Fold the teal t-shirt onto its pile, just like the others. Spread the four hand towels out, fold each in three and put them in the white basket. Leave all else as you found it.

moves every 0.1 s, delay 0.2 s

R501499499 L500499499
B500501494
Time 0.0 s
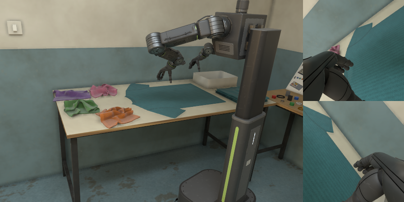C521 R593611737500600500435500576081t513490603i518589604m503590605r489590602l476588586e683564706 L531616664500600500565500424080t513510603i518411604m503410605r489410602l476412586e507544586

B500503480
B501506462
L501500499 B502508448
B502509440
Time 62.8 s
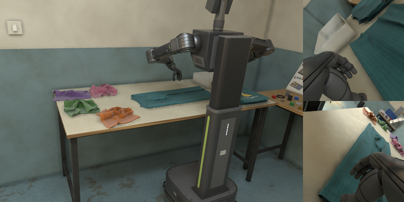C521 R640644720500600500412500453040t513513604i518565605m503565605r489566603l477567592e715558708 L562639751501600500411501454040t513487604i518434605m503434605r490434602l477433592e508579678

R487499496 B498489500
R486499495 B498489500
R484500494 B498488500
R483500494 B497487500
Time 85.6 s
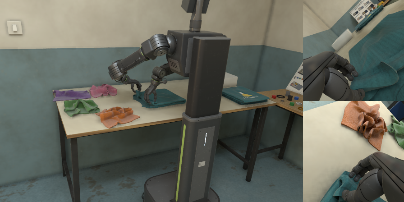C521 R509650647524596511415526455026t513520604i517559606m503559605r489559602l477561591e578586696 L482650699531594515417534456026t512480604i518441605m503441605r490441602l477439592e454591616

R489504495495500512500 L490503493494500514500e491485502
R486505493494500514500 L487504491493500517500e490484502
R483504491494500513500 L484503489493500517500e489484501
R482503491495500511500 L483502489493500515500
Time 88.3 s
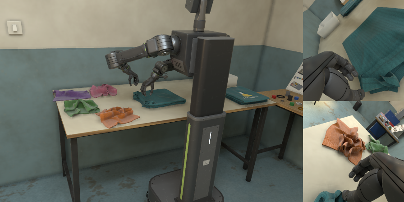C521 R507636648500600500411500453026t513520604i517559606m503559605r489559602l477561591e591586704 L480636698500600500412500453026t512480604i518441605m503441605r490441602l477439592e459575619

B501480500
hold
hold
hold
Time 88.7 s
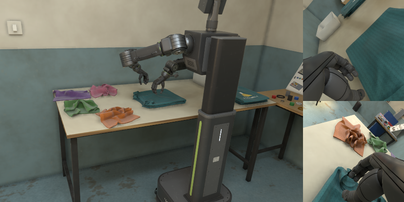C521 R520636655499600500411499454026t513520604i517559606m503559605r489559602l477561591e599586708 L493636705499600500412500453026t512480604i518441605m503441605r490441602l477439592e468575624

hold
hold
hold
hold
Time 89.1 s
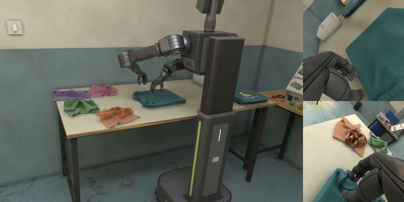C521 R518636654500600500412500453026t513520604i517559606m503559605r489559602l477561591e599586708 L491636704500600500412500453026t512480604i518441605m503441605r490441602l477439592e467575624

hold
R510500505t500496500i500504500m500503500r500504500l500504500 L511499504t500504500i500496500m500497500r500496500l500496500
R522499512500500501500t500490500i500509500m500509500r500509500l500508500 L524499510499500501500t500510500i500490500m500491500r500490500l500490500
R536500521499499502500t500490500i500509500m500510500r500510500l501507500 L538499517499500502500t500510500i500490500m500491500r500490500l500490500
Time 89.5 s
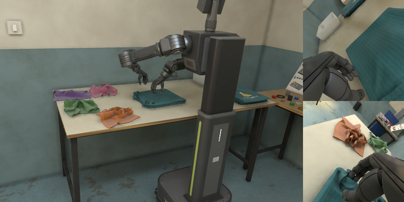C521 R518636654500600500411500453026t513520604i517559606m503559605r489559602l477561591e600586708 L491636704500600500412500453026t512480604i518441605m503441605r490441602l477439592e468575624

R544500526499499503500m500507500 L547500522499499503500
R548501528498499503500i500503500r500503500l500503500 L551501524499499503500m500497500
R549502527499499503500 L552502523499499503500
R549503526498499503500l499503500 L551503523499499504500e519502535
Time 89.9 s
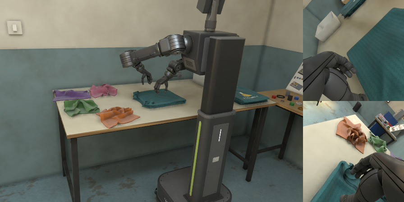C521 R529636661498600499412497453046t513510604i517568606m503569605r489569602l478568591e614585715 L502636710498600499412498453046t512490604i518431605m503432606r490431602l477429592e471577631

R550504525499499503500 L550503522499500504500
R550506524498500503500l500501500 L550504522498500504500
R549508523498500504500e557484504 L549507521498500504500
R548514522498500504500 L548513521499500504500
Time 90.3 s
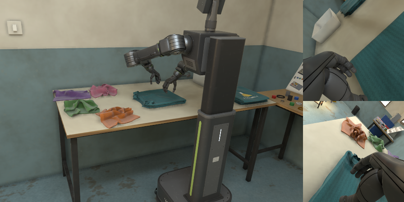C521 R544638670494600497412493452047t513510604i517569606m503569605r489570602l477571591e633582718 L518638718494600497412493452047t512490604i518431605m503431606r490431602l477429592e477578643

R546519520498500504500 L545518519499500504500
R539521517 L538520516499500503500
R530519513499500502500 L529518512499500503500
R518512508 L518512507
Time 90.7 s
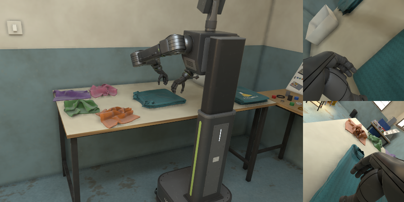C521 R559642677489599495413488452047t513510604i517569606m503569605r489570602l477571591e650578718 L533642725490599495413488453047t512490604i518431605m503431606r490431602l477429592e487581653

R509506503
R503502500500500500500
hold
hold
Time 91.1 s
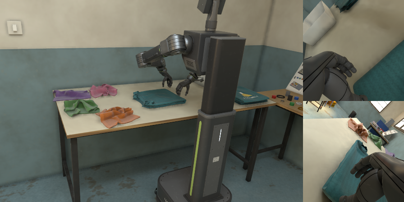C521 R566646680487599494413486452047t513510604i517569606m503569605r489570602l477571591e655577717 L539646728488599494413486453047t512490604i518431605m503431606r490431602l477429592e492582657

hold
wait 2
R498500498 L499500498
hold
hold
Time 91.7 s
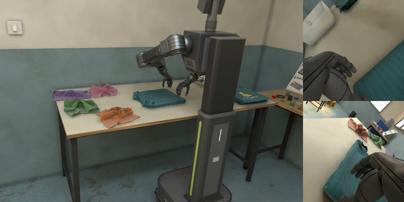C521 R565646680487599494413486452047t513510604i517569606m503569605r489570602l477571591e654577717 L539646728488599494413486453047t512490604i518431605m503431606r490431602l477429592e492582656

hold
hold
R502506498 L501506499
R503513498 L501512500
R504520498 L501520501
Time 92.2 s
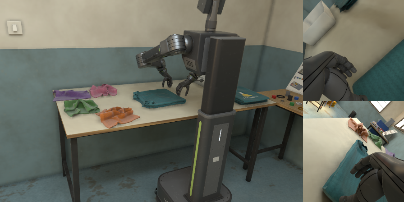C521 R565647680487599494413486452047t513510604i517569606m503569605r489570602l477571591e654577717 L539647727488599494413486453047t512490604i518431605m503431606r490431602l477429592e492582656

R505523499 L501522502
R504522499 L501521501
R503518499 L501518500
R501514499 L500514500
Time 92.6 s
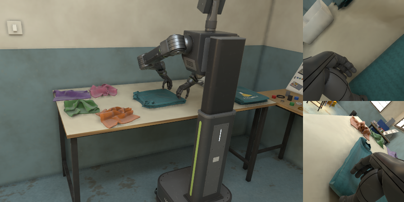C521 R566654680487599494413486452047t513510604i517569606m503569605r489570602l477571591e654580716 L539654728488599494413486453047t512490604i518431605m503431606r490431602l477429592e495586657

R500510499 L500510499
R500507499 L500507499
hold
R500502499 L500502499
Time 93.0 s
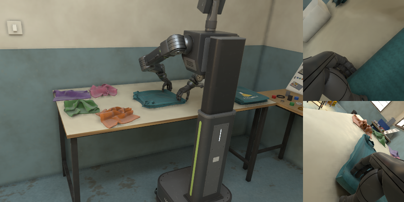C521 R567658680487599494413486452047t513510604i517569606m503569605r489570602l477571591e653582715 L539658728488599494413486453047t512491604i518431605m503431606r490431602l477429592e497588657

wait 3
Ri501499499 Lt501499501
hold
hold
Ri500499500
Rt500505500i500494500m500495500r500495500l500494500 Lt500496500i500505501m500505500r500505500l500504500
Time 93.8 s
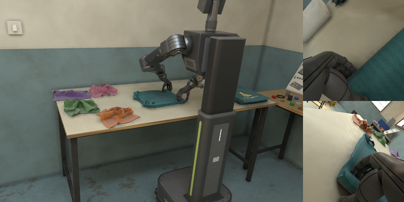C521 R567658680487599494413486452047t513510604i518570605m503569605r489570602l477571591e653582716 L539658728488599494413486453047t512491605i518431605m503431605r490431602l477429592e497588657

Li500505500
Rt500505500m500495500r500495500l500494500 Li500505500m500505500r500505500
Rt500504500i500496500m500495500r500495500l500494500 Li500505500m500505500r500505500l500503500
Rt500504500i500496500m500495500r500495500l500494500 Li500505500m500505500r500505500l500503500
Ri500496500m500495500r500495500l500495500 Lt500495500i500505500m500505500r500505500
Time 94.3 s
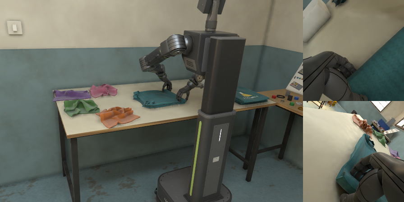C521 R567658680487599494413486452039t513514604i518566605m503565605r489564602l477565592e653582715 L539658728488599494413486453041t512490605i518435605m503437605r490436602l477433592e497588657

Rt499504500i500496500m500495500r500495500l500495500 Li500505500m500505500r500505500l500503500
Rm500495500r500495500l500495500 Li500505500m500505500r500505500l500503500
Rt500504500i500496500m500495500r500495500l500495500 Lt501494500i500505500m500505500r500505500
Rt500504500m500495500r500495500l500495500 Li500506500m500505500r500505500l500503500
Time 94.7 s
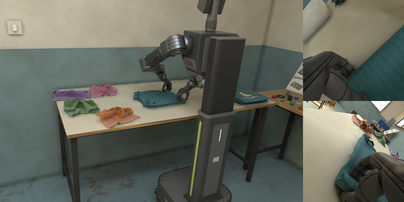C521 R566658680487599494413486452031t513518604i518562605m503561605r489558602l477558592e653582715 L539658728487599494413486453034t512489605i518442605m503443605r490442602l477437592e497588657

Rt500504500i500496501m500495500r500495500l500495500 Lt501493500i500505500m500505500r500505500l500504500
Rt500504500m500494499r500495500l500495500 Lt500492500i500506500m500506500r500505500
Rt500504500i500495500r500495500l500495500 Lt500491499i500506500m500506500r500505500l500505500
Rt500505500i500493500m500494500r500495500l501495500 Lt500495499i500506500m500506500r500505500l500505500
